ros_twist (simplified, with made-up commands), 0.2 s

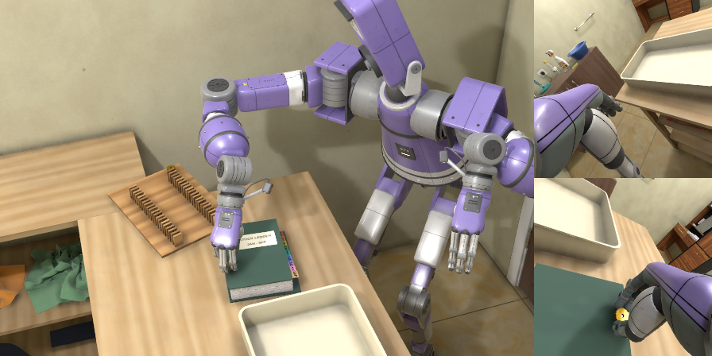R 599 -181 67, 0 1 -100, 95 32 0, 19, tips 14 30 124, 23 61 125, 6 66 126, -10 43 56. L 421 299 204, 0 0 -100, -97 -25 0, 96, tips 15 12 123, 21 -106 124, 4 -106 125, -13 -107 122. Base. Camera 1642 659 1378, -64 -45 -62, -55 83 -4

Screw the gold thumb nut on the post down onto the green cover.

right_twist: {linear: {x: -0.001, y: 0.000, z: 0.002}, angular: {x: 0.00, y: -0.01, z: 0.93}}
right_gripper: {position: 0.023}
right_thumb: {thumb_x: 0.001, thumb_y: -0.022, thumb_z: 0.002}
right_index: {index_x: 0.003, index_y: 0.023, index_z: 0.001}
right_middle: {middle_x: 0.001, middle_y: 0.021, middle_z: 0.002}
right_ring: {ring_x: 0.000, ring_y: 0.000, ring_z: 0.000}
left_twist: {linear: {x: 0.000, y: 0.000, z: 0.000}, angular: {x: 0.00, y: 0.00, z: 0.00}}
left_gripper: {position: 0.096}
left_thumb: {thumb_x: 0.000, thumb_y: 0.000, thumb_z: 0.000}
left_index: {index_x: 0.000, index_y: 0.000, index_z: 0.000}
left_middle: {middle_x: 0.000, middle_y: 0.000, middle_z: 0.000}
left_ring: {ring_x: 0.000, ring_y: 0.000, ring_z: 0.000}
cmd_vel: {linear: {x: 0.000, y: 0.000}, angular: {z: 0.00}}
